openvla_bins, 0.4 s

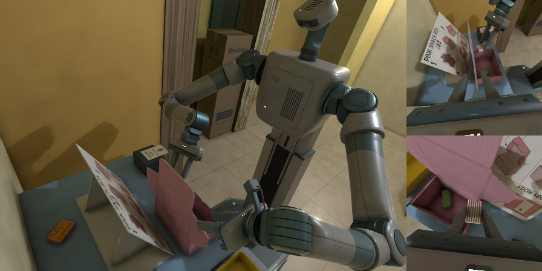R -116 183 898, -37 93 5, -87 -36 34, 44. L 15 230 627, -54 23 81, 76 -27 59, 40. Base. Camera 1595, 13 -83 -55

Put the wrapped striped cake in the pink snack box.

153 150 102 130 130 129 67 128 128 128 128 128 128 79 128 128 128
